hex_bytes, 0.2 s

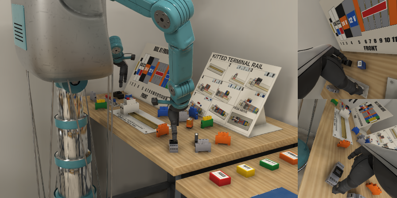R 89 515 1382, 0 100 0, 2 0 100, 61, tips 15 -5 124, 15 98 125, 6 44 74. L -128 469 1952, -1 100 -1, -14 -1 -99, 61, tips 15 5 124, 15 -98 125, 6 -43 74. Base. Camera 1402, 0 27 96, 100 0 0

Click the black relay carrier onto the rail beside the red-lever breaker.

8008008008008008005DD80080080080080080080080080074362884280B80C54F5E4800800800800800800800800800800800800
